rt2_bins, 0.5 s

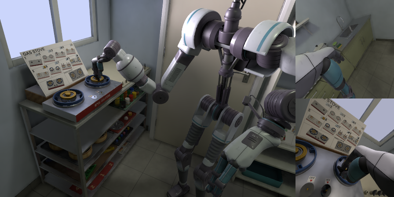R 468 -634 182, 2 -7 -100, 20 -98 7, 1, tips 21 46 152, 30 68 154, 6 68 154. L 520 422 292, 0 0 -100, -100 0 0, 119, tips 22 14 152, 30 -130 154, 6 -130 154. Base. Camera 956 575 755, -53 -68 -50, -81 58 7

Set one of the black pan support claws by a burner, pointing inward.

0 211 162 134 128 129 63 255 128 128 128 128 128 128 128 128 128 128 128 128 128 128 128 0 128 128 128 128 128 128 128 128 128 128 128 128
